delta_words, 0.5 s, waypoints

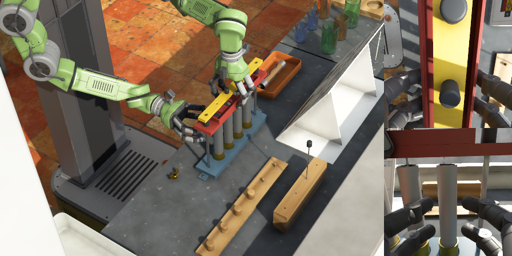R -37 1327 1313, 82 4 -57, -57 0 -82, 31, tips 18 -24 146, 18 24 147, -18 24 147, -18 -24 147. L 42 1242 1353, 0 100 0, 82 0 -57, 50, tips 18 33 146, 18 -33 146, -18 -33 147, -18 33 146. Base. Camera 2147, -4 71 70, 100 6 0

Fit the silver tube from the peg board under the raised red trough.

R left 15 up 1 away 11 tipaway 0 close 1t500501500i500499500m500499500r500500500 L left 1 down 15 tipaway 0 close 15t500481495i500525492m500525492r500474492 B500500500
